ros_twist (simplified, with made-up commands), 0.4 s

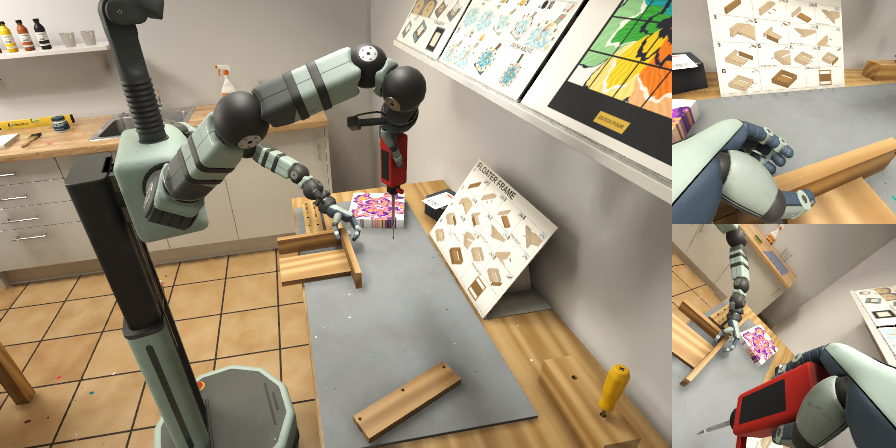R 510 -352 474, 3 8 -100, 34 94 9, 31, tips -7 17 101, 19 56 104, 5 65 105, -14 61 101. L 528 -18 77, -24 -76 -61, -97 22 11, 37, tips 12 -15 104, 18 -64 105, 4 -65 105, -10 -65 102. Base. Camera 154 -1069 816, 26 81 -53, 94 -35 -7

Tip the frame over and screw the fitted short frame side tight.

right_twist: {linear: {x: 0.000, y: 0.000, z: 0.000}, angular: {x: 0.00, y: 0.00, z: 0.00}}
right_gripper: {position: 0.016}
right_thumb: {thumb_x: 0.000, thumb_y: 0.000, thumb_z: 0.000}
right_index: {index_x: 0.000, index_y: 0.000, index_z: 0.000}
right_middle: {middle_x: 0.000, middle_y: 0.000, middle_z: 0.000}
right_ring: {ring_x: 0.000, ring_y: 0.000, ring_z: 0.000}
left_twist: {linear: {x: -0.010, y: -0.047, z: -0.059}, angular: {x: 0.01, y: 0.00, z: 0.12}}
left_gripper: {position: 0.028}
left_thumb: {thumb_x: 0.000, thumb_y: -0.013, thumb_z: 0.000}
left_index: {index_x: 0.000, index_y: 0.010, index_z: 0.000}
left_middle: {middle_x: 0.000, middle_y: 0.013, middle_z: 0.000}
left_ring: {ring_x: 0.000, ring_y: 0.013, ring_z: 0.000}
cmd_vel: {linear: {x: 0.000, y: 0.000}, angular: {z: 0.000}}
